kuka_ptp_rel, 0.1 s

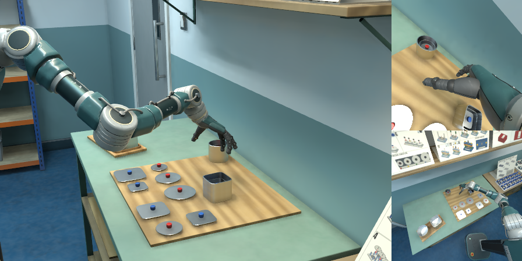R joints -35 46 49 91 39 -66 35, 270 -670 943, -1 8 -100, 47 -88 -7, 83, tips 90 22 103, 21 99 124, 6 140 115, -13 104 122, -43 83 106. Torso joints 825. Base. Camera -1221 -682 1510, 95 4 -32, 3 -100 -2

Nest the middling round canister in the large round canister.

GRIP(96.0)
SET_thumb({thumb_x -3.5, thumb_y -7.6, thumb_z 1.2})
SET_ring({ring_x 0.1, ring_y -1.1, ring_z -0.1})
SET_little({little_x 0.9, little_y -3.5, little_z 0.5})
